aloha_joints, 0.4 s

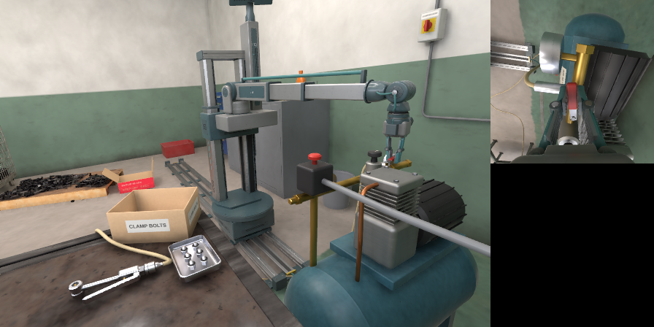R joints -10 88 194 250 0 -88 89, 941 153 92, 0 0 -100, 98 19 0, 14. Torso joints 499. Base. Camera 1453 -700 366, -85 44 -29, 47 88 -7
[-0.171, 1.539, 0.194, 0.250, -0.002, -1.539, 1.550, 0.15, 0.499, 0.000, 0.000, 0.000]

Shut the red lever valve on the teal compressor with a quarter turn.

[-0.164, 1.538, 0.184, 0.240, 0.003, -1.541, 1.133, 0.00, 0.499, 0.000, 0.000, 0.000]
